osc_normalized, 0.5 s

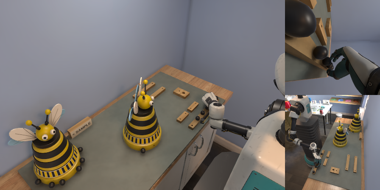R 374 -585 51, -6 -78 -62, 94 -25 23, 34, tips 15 22 124, 24 71 125, 6 71 125, -10 40 66, -21 40 59. Base. Camera 46 447 928, 51 -58 -63, -76 -65 -1

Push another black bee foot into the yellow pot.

[-0.005, -0.029, -0.028, 0.000, 0.000, 0.000, 0.47, -0.001, 0.032, 0.000, 0.000, -0.032, 0.000, 0.000, -0.032, 0.000, 0.000, 0.000, 0.000, 0.000, 0.000, 0.000, 0.000, 0.000, 0.000]
